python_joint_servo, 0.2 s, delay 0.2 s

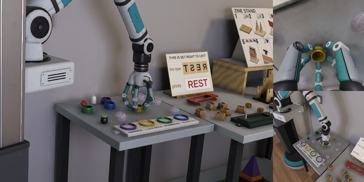R joints 2 50 95 0 35 -98, 623 -21 874, 0 0 -100, -11 99 0, 49, tips 0 -32 147, 31 -10 146, 20 27 146, -20 27 146, -31 -10 146. Torso joints 766. Base. Camera -825 -1129 1427, 76 59 -26, 63 -77 8
arm.servo_j([0.037, 0.865, 1.656, -0.003, 0.618, -1.714])
arm.gripper.move(0.049)
arm.move_thumb(0.000, -0.032, 0.147)
arm.move_index(0.031, -0.010, 0.146)
arm.move_middle(0.020, 0.027, 0.146)
arm.move_ring(-0.020, 0.027, 0.146)
arm.move_little(-0.031, -0.010, 0.146)
torso.move(0.766)
base.move(0.000, 0.000, 0.000)

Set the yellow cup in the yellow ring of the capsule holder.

arm.servo_j([0.037, 0.870, 1.654, -0.003, 0.613, -1.714])
arm.gripper.move(0.029)
arm.move_thumb(0.000, -0.021, 0.143)
arm.move_index(0.019, -0.006, 0.142)
arm.move_middle(0.011, 0.017, 0.142)
arm.move_ring(-0.011, 0.016, 0.142)
arm.move_little(-0.019, -0.006, 0.142)
